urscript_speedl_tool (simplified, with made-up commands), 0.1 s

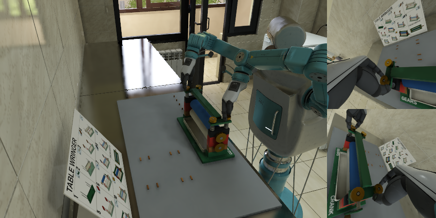R 107 500 1082, 0 100 0, -53 0 -85, 17, tips 15 25 124, 16 70 125, 7 44 63. L 241 500 805, 0 100 0, 53 0 85, 17, tips 16 -25 124, 15 -69 125, 6 -45 63. Base. Camera 713, -1 50 87, 100 2 0

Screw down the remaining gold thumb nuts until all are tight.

right: speedl(in_tool([-0.005, 0.001, 0.005, 0.02, 0.00, -2.07]), a=5)
right: rq_move(206)
right: set_thumb([0.000, 0.000, 0.000])
right: set_index([0.000, 0.000, 0.000])
right: set_middle([0.000, 0.000, 0.030])
left: speedl(in_tool([-0.003, 0.001, -0.004, -0.03, 0.01, -2.08]), a=5)
left: rq_move(210)
left: set_thumb([-0.001, 0.011, 0.000])
left: set_index([0.000, 0.000, 0.000])
left: set_middle([0.000, 0.005, 0.015])
set_base([0.000, 0.000, 0.00])
